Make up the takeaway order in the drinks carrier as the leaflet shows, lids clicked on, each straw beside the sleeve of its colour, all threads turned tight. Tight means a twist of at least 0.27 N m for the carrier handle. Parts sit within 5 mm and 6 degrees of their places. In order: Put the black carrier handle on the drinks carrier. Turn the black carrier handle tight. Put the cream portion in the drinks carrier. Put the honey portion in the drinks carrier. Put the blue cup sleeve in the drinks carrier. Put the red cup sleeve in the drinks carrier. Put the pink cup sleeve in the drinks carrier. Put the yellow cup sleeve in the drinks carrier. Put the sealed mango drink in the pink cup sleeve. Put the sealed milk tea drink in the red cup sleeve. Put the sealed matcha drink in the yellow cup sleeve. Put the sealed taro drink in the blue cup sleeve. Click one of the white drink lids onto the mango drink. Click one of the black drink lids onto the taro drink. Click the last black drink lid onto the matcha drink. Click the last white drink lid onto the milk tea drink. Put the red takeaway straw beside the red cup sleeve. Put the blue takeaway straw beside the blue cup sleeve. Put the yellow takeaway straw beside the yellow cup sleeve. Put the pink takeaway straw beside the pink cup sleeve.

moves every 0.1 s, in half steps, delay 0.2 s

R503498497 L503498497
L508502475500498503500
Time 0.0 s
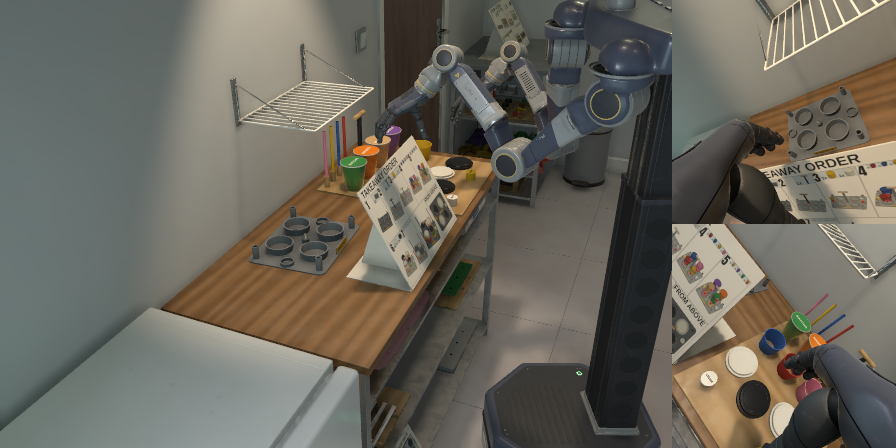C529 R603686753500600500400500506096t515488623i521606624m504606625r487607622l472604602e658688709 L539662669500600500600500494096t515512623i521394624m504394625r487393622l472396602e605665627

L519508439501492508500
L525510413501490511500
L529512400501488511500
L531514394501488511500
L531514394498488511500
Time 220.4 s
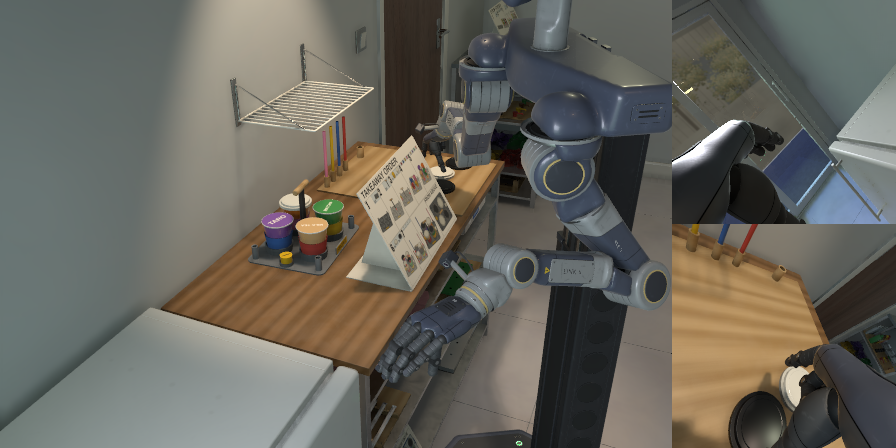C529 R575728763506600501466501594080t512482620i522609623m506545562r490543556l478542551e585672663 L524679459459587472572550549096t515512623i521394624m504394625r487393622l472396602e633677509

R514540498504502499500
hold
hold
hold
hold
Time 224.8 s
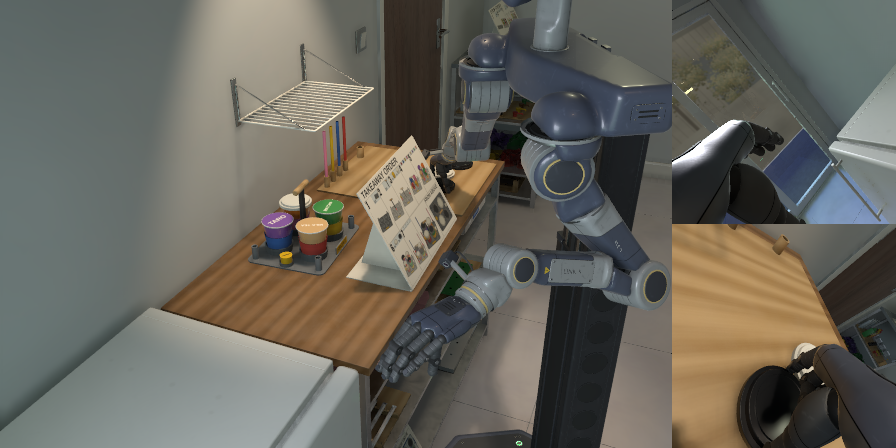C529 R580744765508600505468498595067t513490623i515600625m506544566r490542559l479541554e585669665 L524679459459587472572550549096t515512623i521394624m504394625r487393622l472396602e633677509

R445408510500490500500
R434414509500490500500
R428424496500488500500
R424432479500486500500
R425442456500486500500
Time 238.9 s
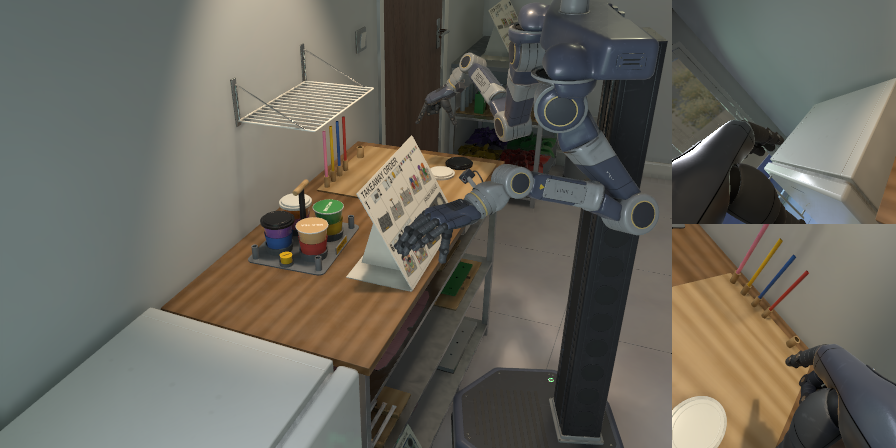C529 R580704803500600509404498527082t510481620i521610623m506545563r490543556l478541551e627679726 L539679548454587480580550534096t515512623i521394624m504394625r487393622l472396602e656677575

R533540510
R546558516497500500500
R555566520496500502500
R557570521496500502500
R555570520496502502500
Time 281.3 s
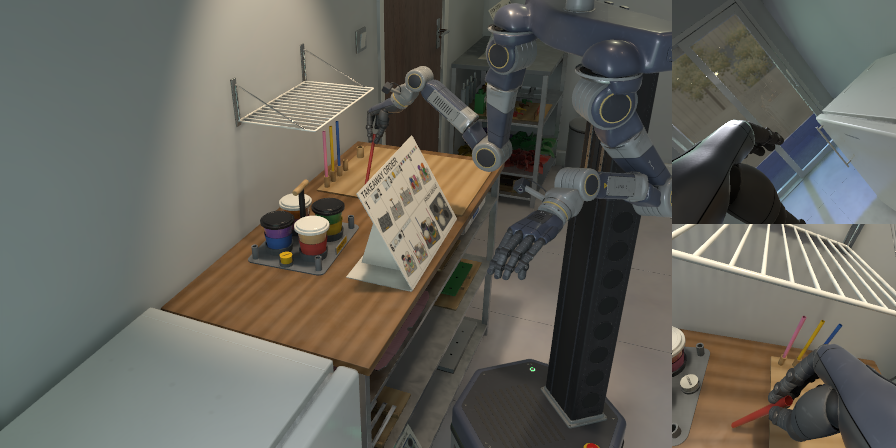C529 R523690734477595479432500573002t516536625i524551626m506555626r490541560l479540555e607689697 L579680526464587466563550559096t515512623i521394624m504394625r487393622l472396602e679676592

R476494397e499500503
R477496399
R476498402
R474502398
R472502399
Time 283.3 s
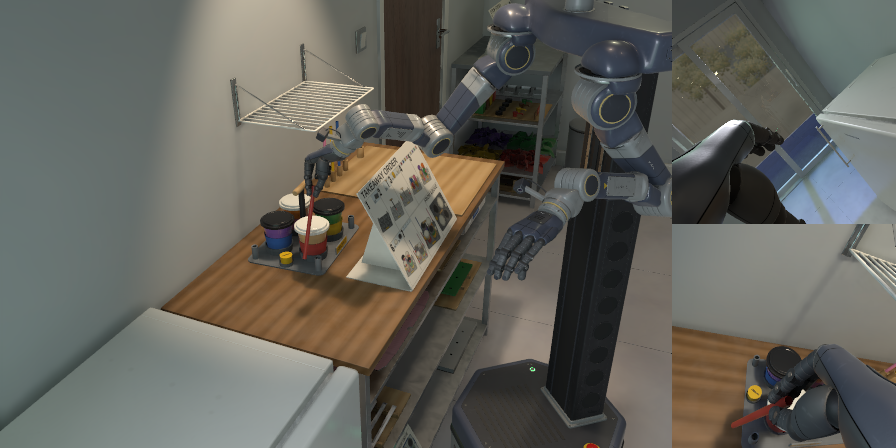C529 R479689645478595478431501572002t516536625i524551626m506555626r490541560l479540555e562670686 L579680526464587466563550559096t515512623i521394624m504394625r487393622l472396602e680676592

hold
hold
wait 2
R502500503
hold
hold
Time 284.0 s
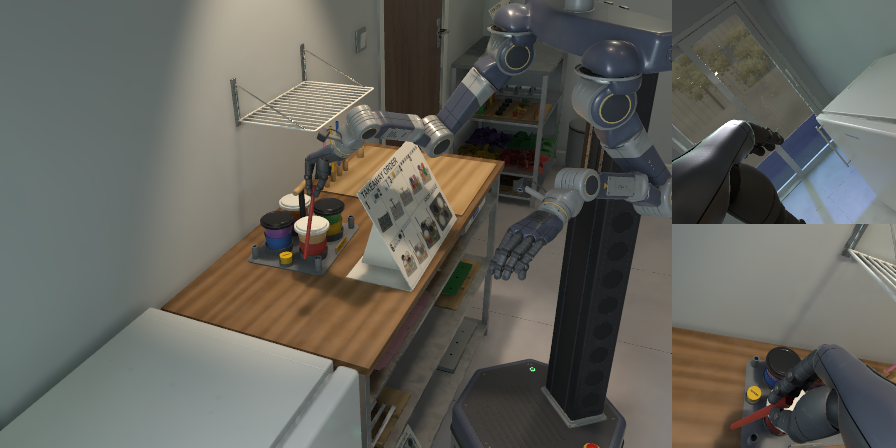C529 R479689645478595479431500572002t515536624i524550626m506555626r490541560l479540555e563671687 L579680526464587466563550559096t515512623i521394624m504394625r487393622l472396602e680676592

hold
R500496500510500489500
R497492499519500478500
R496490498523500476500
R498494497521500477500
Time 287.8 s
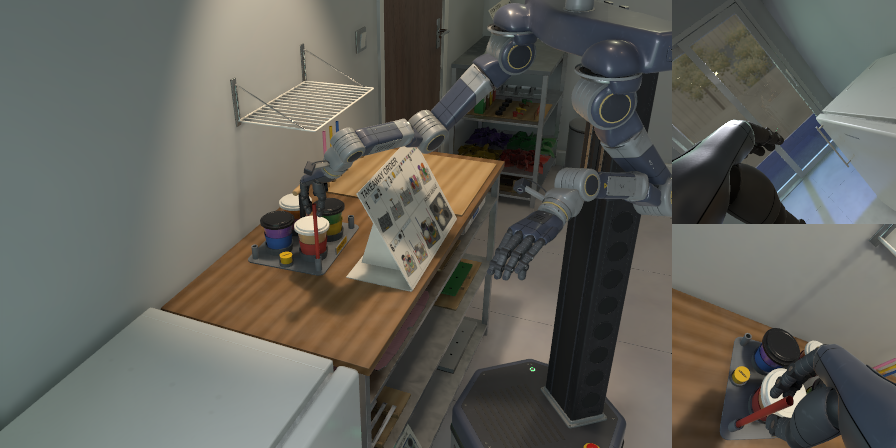C529 R479703645496600498431499573024t515525625i524562626m507567625r490541562l478540556e557664680 L579680526464587466563550559096t515512623i521394624m504394625r487393622l472396602e680676592

Rr500500502
R503496501r500500502l500500501
R503482501
R502464503
R507450512498504504500
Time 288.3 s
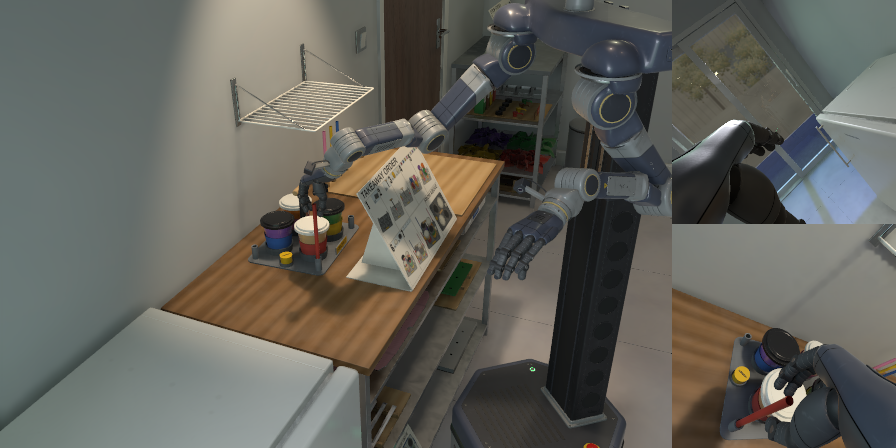C529 R479702645496600498431499573030t515524624i524570625m507569625r490541565l478539559e557664680 L579680526464587466563550559096t515512623i521394624m504394625r487393622l472396602e680676592

R514448526498508508500
R525474560500514512500
R534504588503518512500
R537520600503520512500
R537522600504518510500e553542554
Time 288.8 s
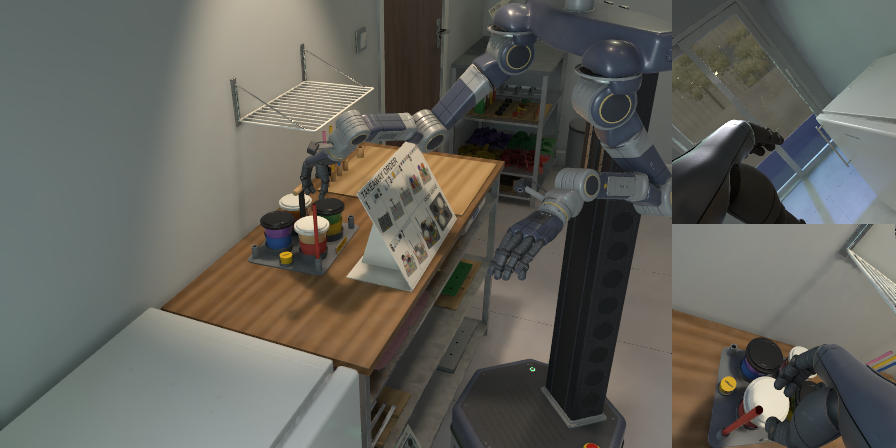C529 R481692652490599497436496577030t515524624i524570625m507569625r490541566l478539560e558667684 L579680525464587466563550559096t515512623i521394624m504394625r487393622l472396602e680676592

R537518600503514508500
R537514600500514507500
R538508602495512508500
R536502603493510507500
R536500603493510507500
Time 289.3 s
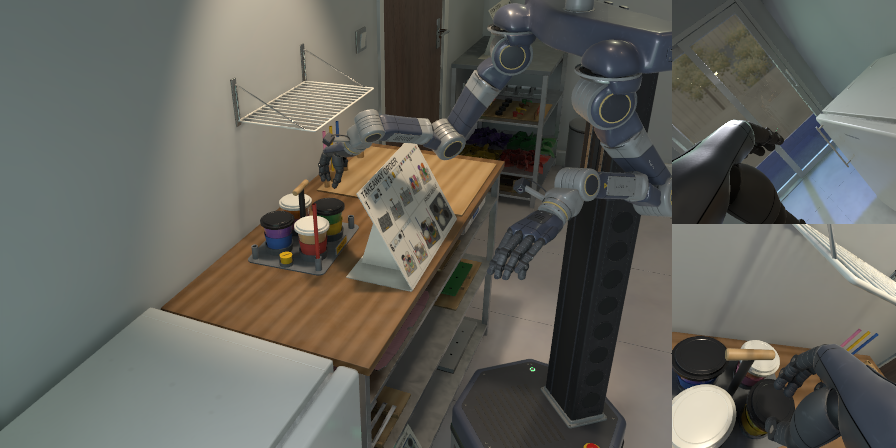C529 R491697680481598501450489586030t515524624i524570625m507569625r490541566l478539560e575679698 L579680526464587466563550559096t515512623i521394624m504394625r487393622l472396602e680676592

R536500603492510510500
R539500603490508514500
R540498602488510519500
R540500602488512522500
R539502600490512525500
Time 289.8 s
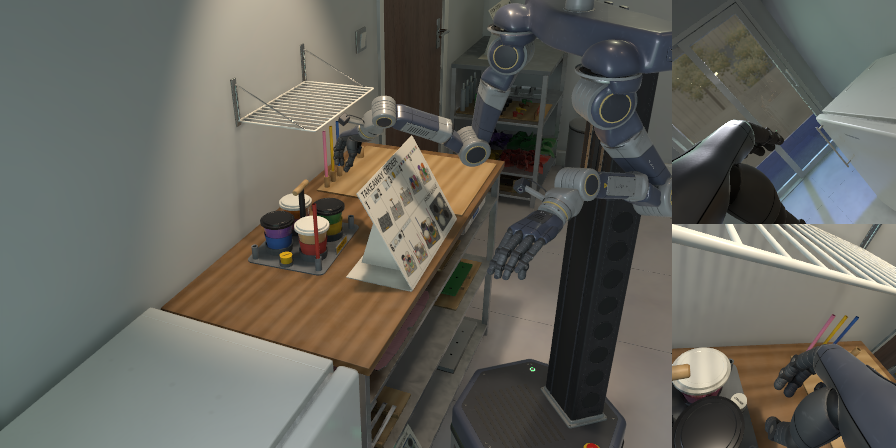C529 R500697708471596494458493591030t515524624i524570625m507569625r490541566l478539560e595686701 L579680526464587466563550559096t515512623i521394624m504394625r487393622l472396602e679676592

R536502603491512527500
R533500605491510527500
R528498605491508527500
R521498605492506524500
R515494606494504520500e491498527
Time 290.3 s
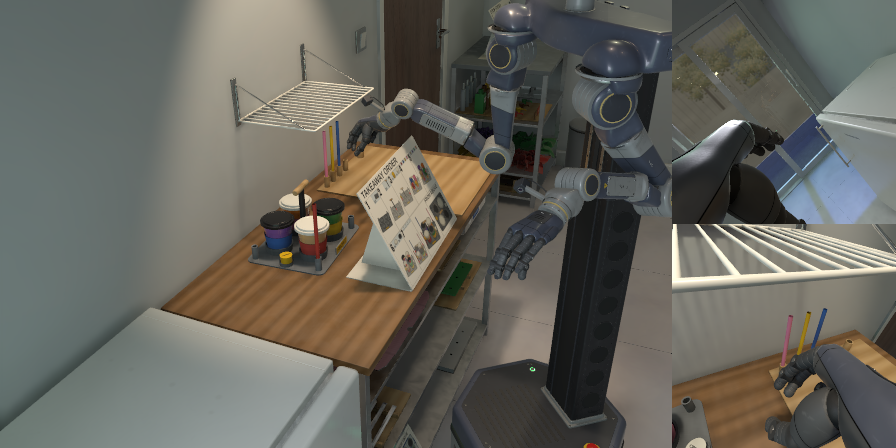C529 R509697737449585488469495595030t515524624i524570625m507569625r490541566l478539560e610690693 L579680526464587466563550559096t515512623i521394624m504394625r487393622l472396602e679676592

R509490608493500516500e485494547
R501488608494496513500
R493486606496494509500
R490484605496494505500
R485484604496492505500
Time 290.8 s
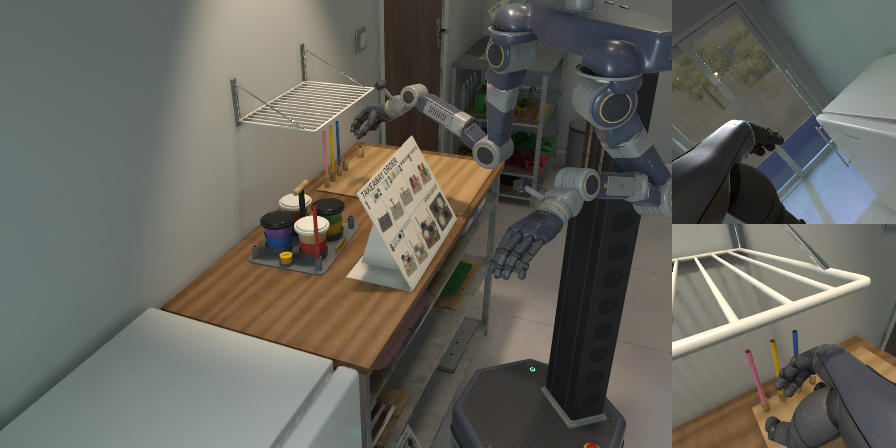C529 R511695767434573483471496596030t515524624i524570625m507569625r490541566l478539560e607688702 L579679526464587466563550559096t515512623i521394624m504394625r487393622l472396602e679676592

R479488603496490505500
R473494597495490503500
R470508576496492505500
R468520546496494505500e477462545
R478516518
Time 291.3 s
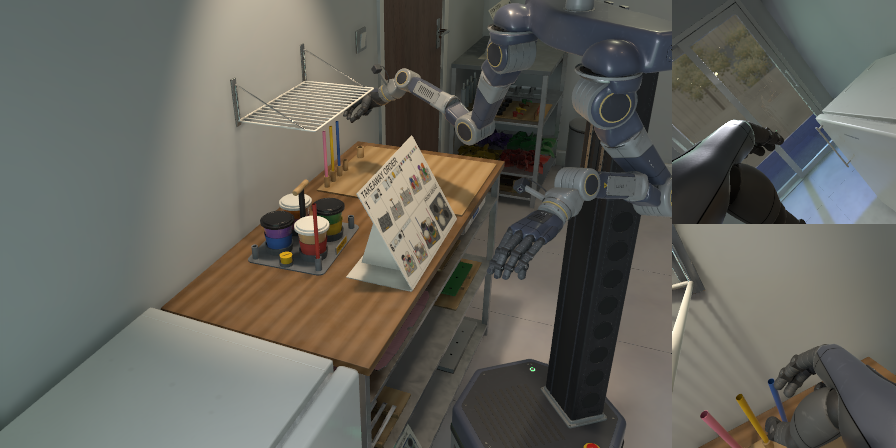C529 R506692796433569474463499593030t515524624i524570625m507569625r490541566l478539560e598677726 L579679526464587466563550559096t515512623i521394624m504394625r487393622l472396602e679676592

R494504501
hold
hold
hold
hold
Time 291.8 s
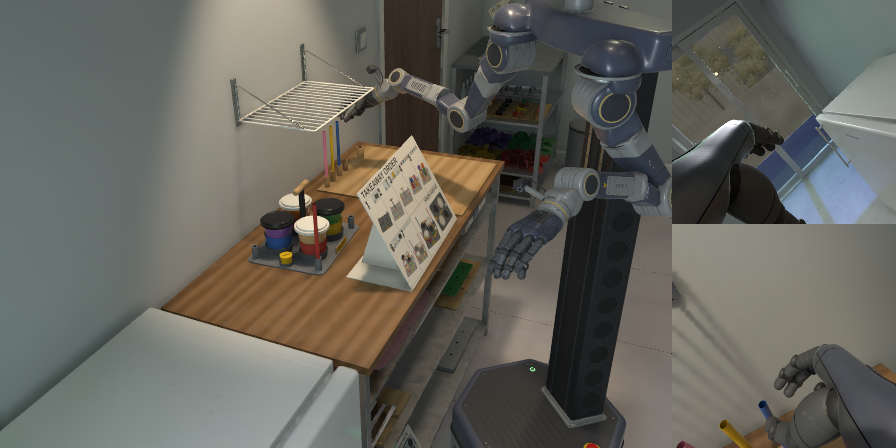C529 R501695803432567471461500592030t515524624i524570625m507569625r490541566l478539560e594672733 L579680526464587466563550559096t515512623i521394624m504394625r487393622l472396602e679676592

R500500496
hold
R500498496
hold
hold
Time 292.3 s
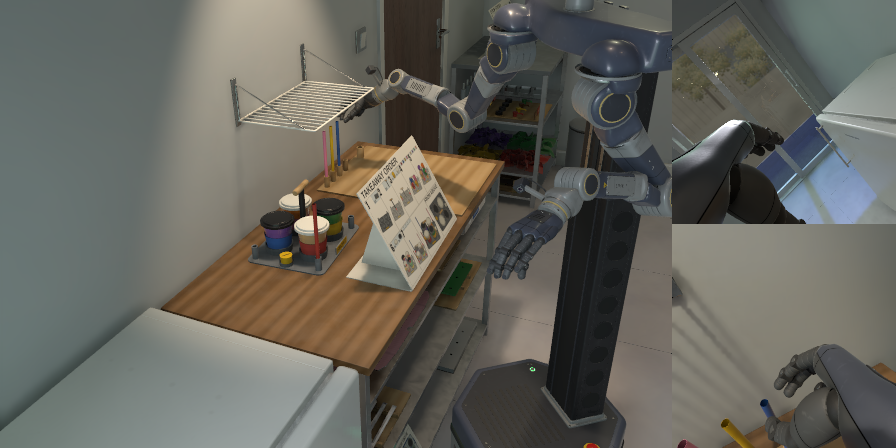C529 R501695802432567471461500592030t515524624i524570625m507569625r490541566l478539560e594672732 L579679526464587466563550559096t515512623i521394624m504394625r487393622l472396602e679676592

hold
R490514495501500502500
R476530492499500503500
R478530490
R486520492
R495510496
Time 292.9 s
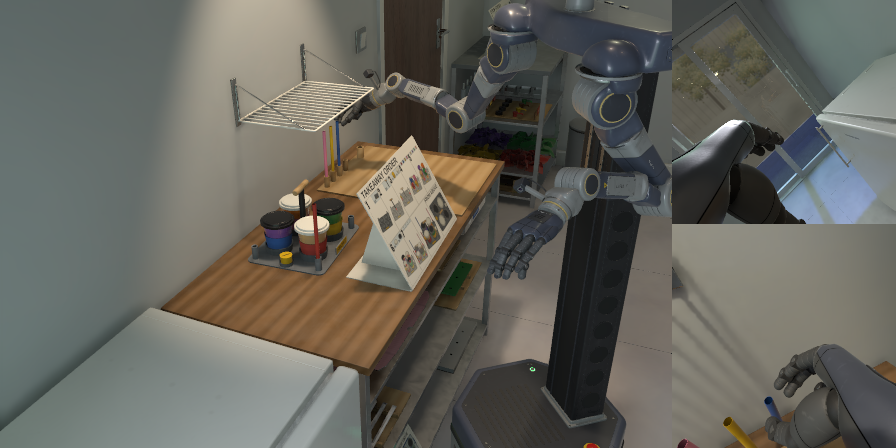C529 R498699801432567470461500592030t515524624i524570625m507569625r490541566l478539560e592672732 L579679526464587466563550559096t515512623i521394624m504394625r487393622l472396602e679676592

R501500497
hold
hold
hold
hold
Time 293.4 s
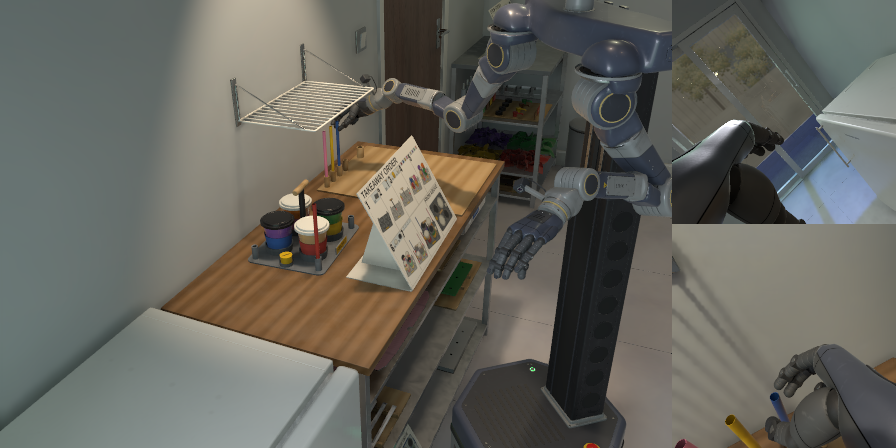C529 R495702801432567470461500592030t515524624i524570625m507569625r490541566l478539560e591672732 L579679526464587466563550559096t515512623i521394624m504394625r487393622l472396602e679676592

hold
R503496498
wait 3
R511484503
R520470506
R523466507503500501500
R522470505
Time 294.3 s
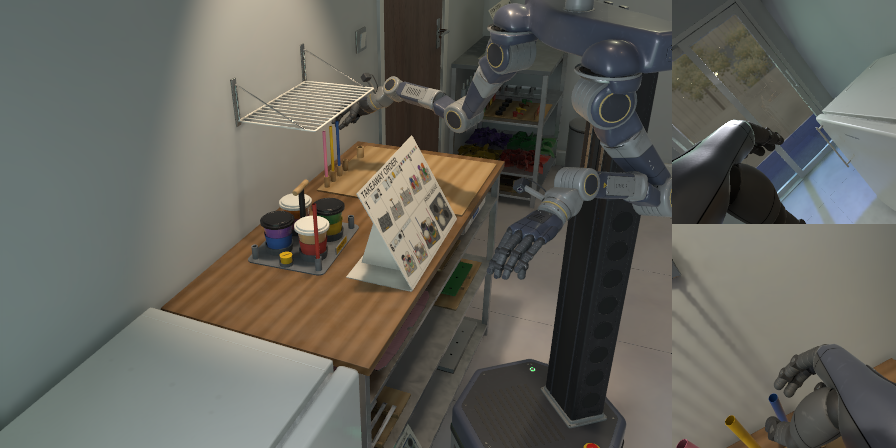C529 R497700801431567471461500592030t515524624i524570625m507569625r490541566l478539560e592672732 L579679526464587466563550559096t515512623i521394624m504394625r487393622l472396602e679676592

R515482502
R507492500
hold
hold
R489516493
R478532490
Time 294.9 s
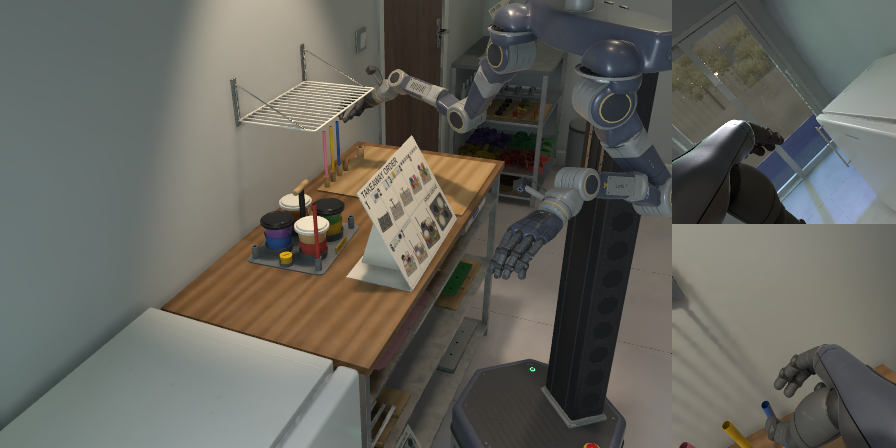C529 R500695802431567471461499592030t515524624i524570625m507569625r490541566l478539560e594672732 L579679526464587466563550559096t515512623i521394624m504394625r487393622l472396602e679676592

R479530489
R486520492
R494512494
hold
hold
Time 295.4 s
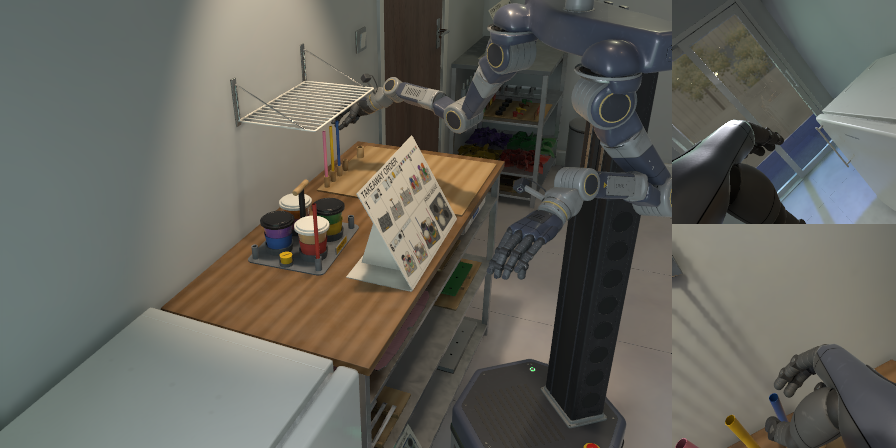C529 R495702801432567471461500592030t515524624i524570625m507569625r490541566l478539560e591672731 L579679526464587466563550559096t515512623i521394624m504394625r487393622l472396602e679676592

hold
Rt500503500i500496500m500496500
Rt500504500m500495500
Ri500495500m500495500
Rt500503500i500495500m500495500
Rt500503500i500495500m500495500
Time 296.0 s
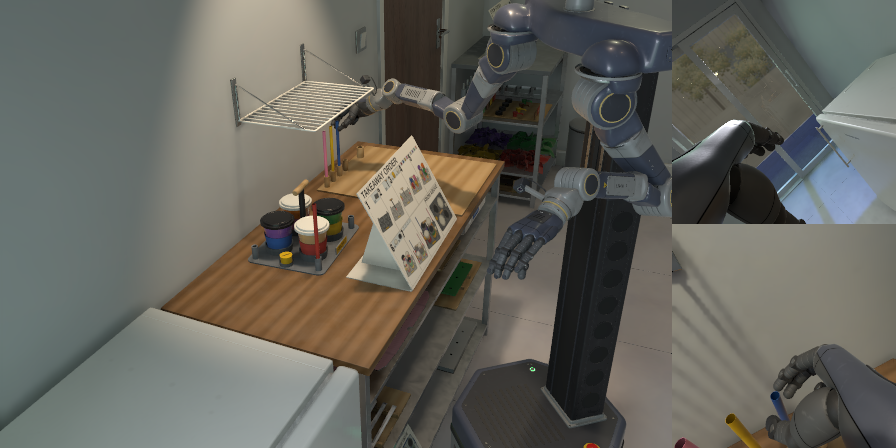C529 R495702800431567471461499592025t515527624i524567625m507566625r490541566l478539560e591672731 L579679526464587466563550559096t515512623i521394624m504394625r487393622l472396602e679676592

Rt500503500i500495500m500495500
Rt500503500i500495500m500495500
Rt500503500i500495500m500495500
Rt499503500i500495500m500495500
Rt499504500i500495500m500495500
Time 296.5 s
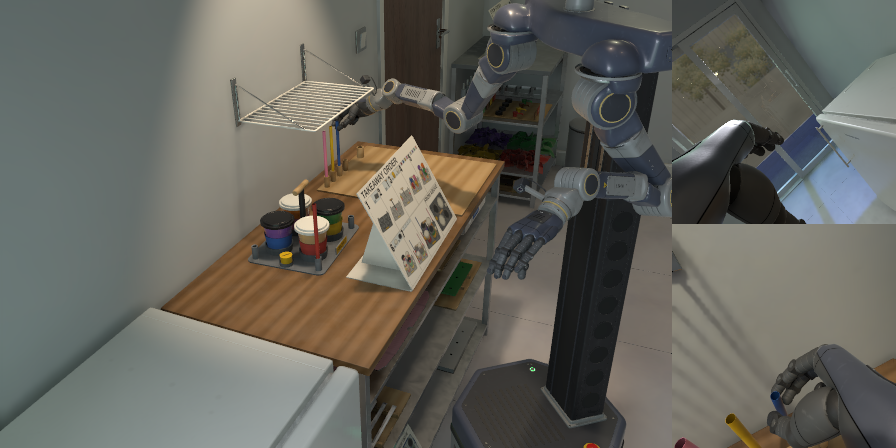C529 R495702800431567471461499592013t516531624i524560625m507559625r490541566l478539560e591672731 L579679526464587466563550559096t515512623i521394624m504394625r487393622l472396602e679676592

Rt500499500i500495500m500499500
Rt500502500i499499500m499498499
Rt500506498i499499499m499497498r500500498l501500498
Ri499500499r500500497
Ri500498499m500497499l501500497
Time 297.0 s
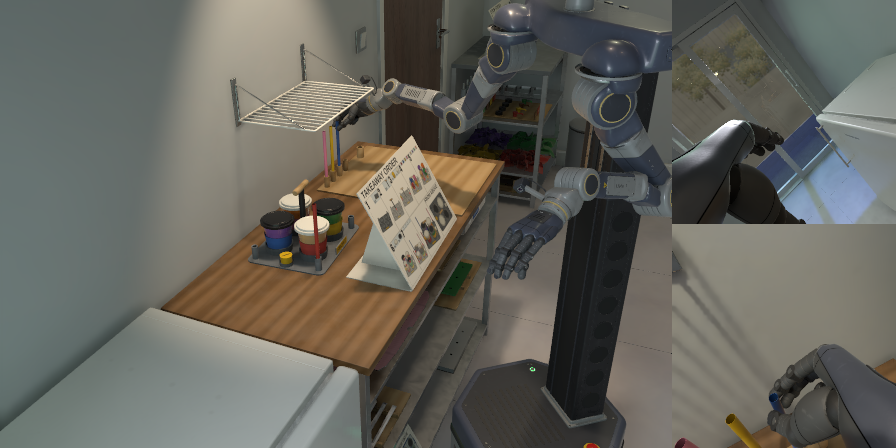C529 R495702800431567471461499592008t515531625i524554626m507555626r490541566l478539560e591672731 L579679526464587466563550559096t515512623i521394624m504394625r487393622l472396602e679676592

Rt500505499r500500497
R503494498r500501498l500501498
R502480499r500501498
R502464499
R502450499
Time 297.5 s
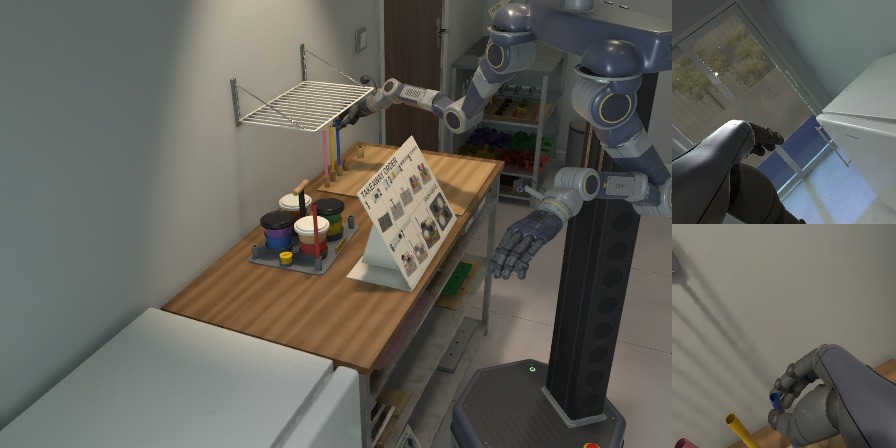C529 R495702800431567471461499592006t515533624i524554625m506554626r490541562l479539556e591672731 L579679526464587466563550559096t515512623i521394624m504394625r487393622l472396602e679676592

R507442496
R526436481500498500500e523508500
R550440464500496500500
R571458448500496500500
R581478437498494501500
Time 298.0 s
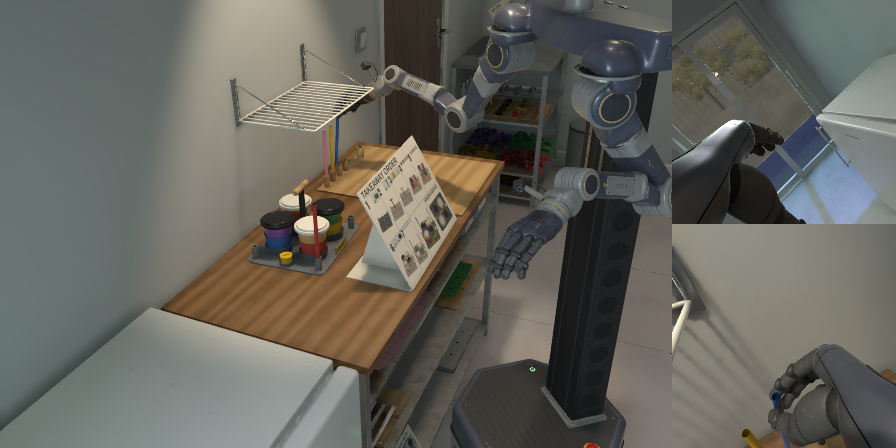C529 R497689799432567471460499592006t515533624i524554625m506554626r490541561l479540555e593672732 L579679526464587466563550559096t515512623i521394624m504394625r487393622l472396602e679676592

R584492431498494501500
R581496426500494500500
R575496420500494500500
R566492414
R551484409497494499500
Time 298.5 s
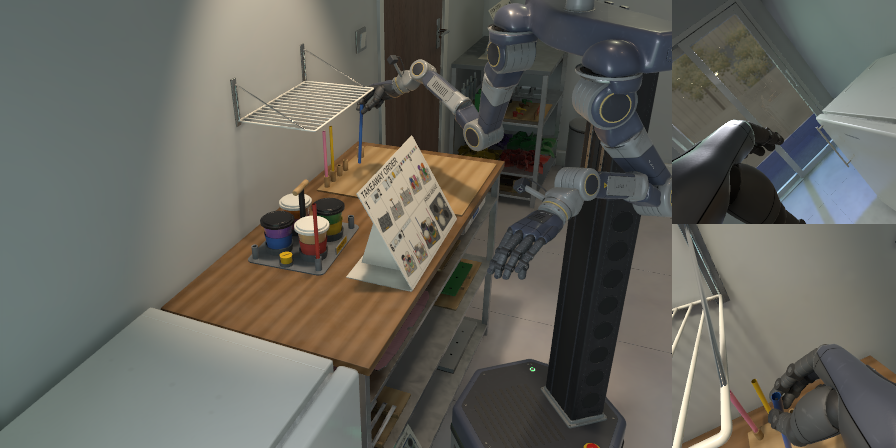C529 R518683782433567469457499590006t515533624i524554625m506554626r490541561l479540555e605684717 L579679526464587466563550559096t515512623i521394624m504394625r487393622l472396602e679676592

R536474402
R516466401500496500500
R498462400500496500500
R483460402
R476458404
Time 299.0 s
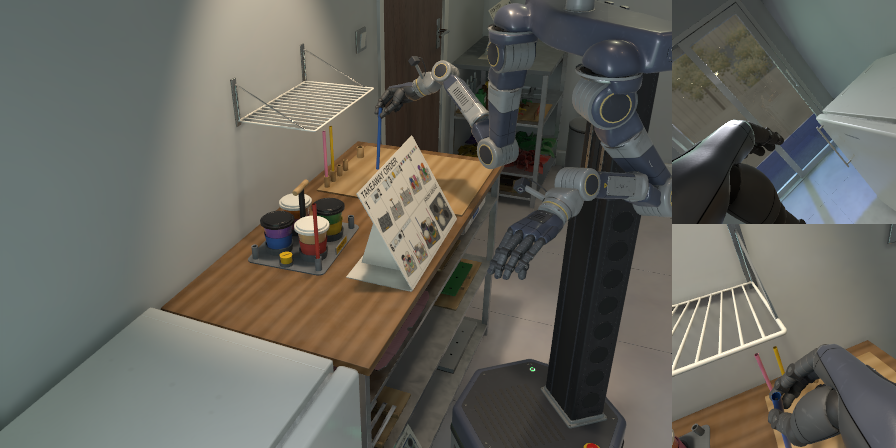C529 R530677757433567467455499589006t515533624i524554625m506554626r490541561l479540555e611689697 L579679526464587466563550559096t515512623i521394624m504394625r487393622l472396602e679676592

R469460406500496500500
R467464405
R466468404
R467472403t499505499r500500499l500500499
R469478401
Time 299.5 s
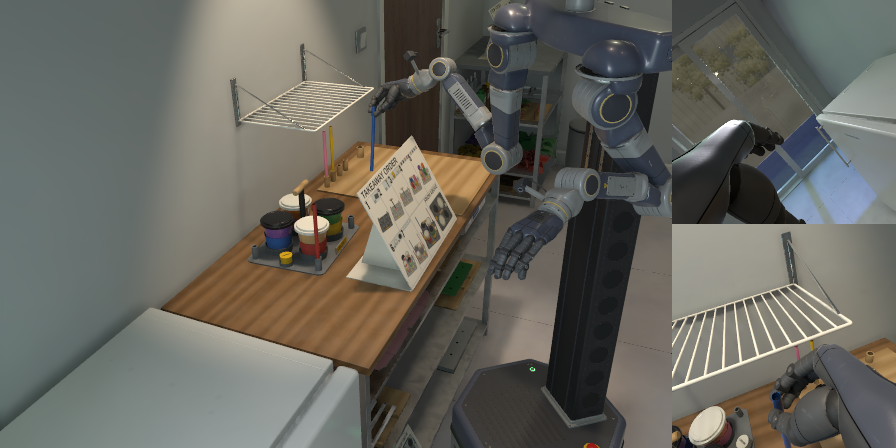C529 R523666730434567466453499588006t515533624i524554625m506554626r490541561l479540555e613690692 L579680526464587466563550559096t515512623i521394624m504394625r487393622l472396602e679676592

R471482400
R474488398498498501500
R477492396
R479498395
R477500396
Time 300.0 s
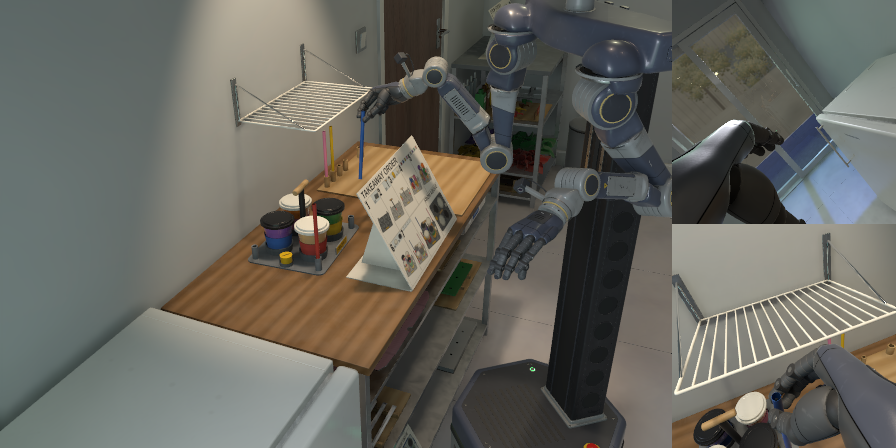C529 R514660702434567465452499588006t515534625i524554625m506554626r490541560l478540555e609689695 L579680526464587466563550559096t515512623i521394624m504394625r487393622l472396602e679676592

R478504398e437486520
R478508398e431484515
R475512400e429480500
R472514399e427476489
R467516403
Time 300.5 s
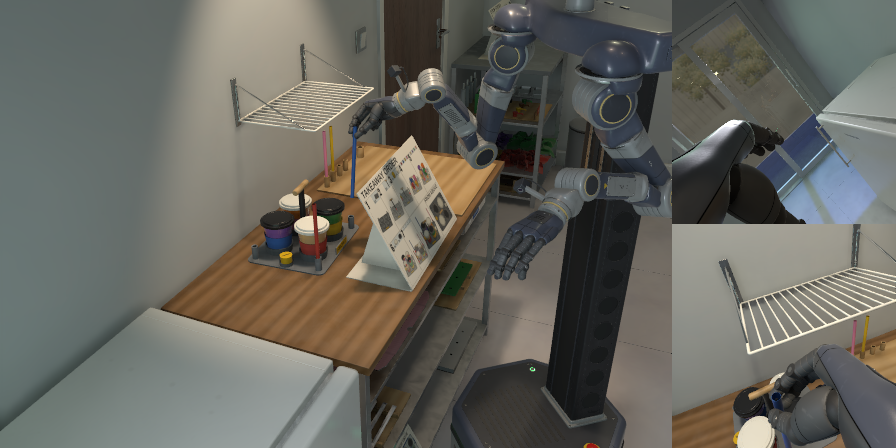C529 R508661672434567465452499588006t515534625i524554625m506554626r490541560l478540555e594687699 L579680526464587466563550559096t515512623i521394624m504394625r487393622l472396602e679677592

R459520408
R446526418
R435528430
R420530456
R407532483e458470489
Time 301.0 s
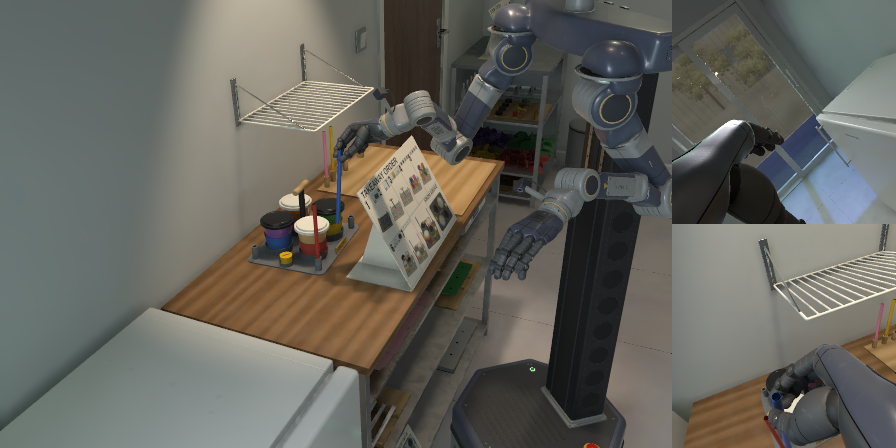C529 R496667646434567465452499588006t515534625i524554625m506554626r490541560l478540555e576680693 L579680526464587466563550559096t515512623i521394624m504394625r487393622l472396602e679676592

R402530509e463472502
R403526530e468474506
R406524542e472476508
R409524550e473476510
R410524556e473474510
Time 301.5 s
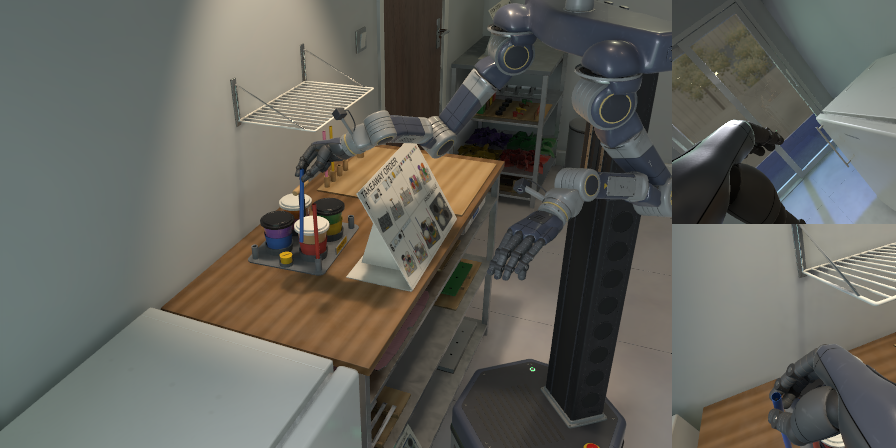C529 R471676641434567465452499588006t515534625i524554625m506554626r490541560l478540555e564672690 L579680526464587466563550559096t515512623i521394624m504394625r487393622l472396602e680676592

R413524561e470470509
R415528565
R421530566
R435532558
R452534544
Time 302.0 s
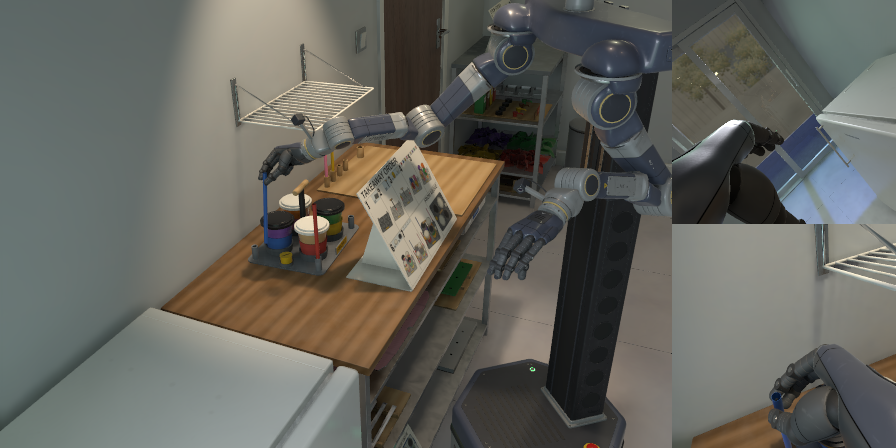C529 R445683655435567465452499588006t515534625i524554625m506554626r490541560l478540555e556664692 L579680526464587466563550559096t515512623i521394624m504394625r487393622l472396602e680676592

R476522527
hold
R503498508
hold
hold
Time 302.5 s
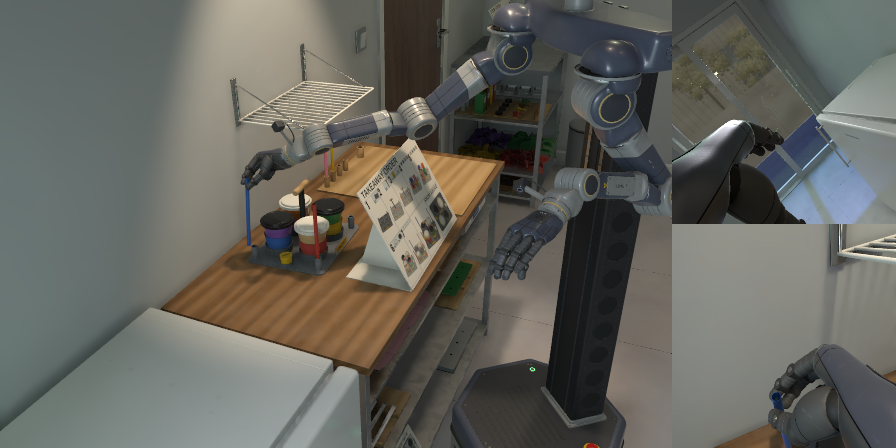C529 R434690664435567464452499588006t515534625i524554625m506554626r490541560l478540555e552659691 L579680526464587466563550559096t515512623i521394624m504394625r487393622l472396602e680676592

hold
R501500502
R502500503
hold
hold
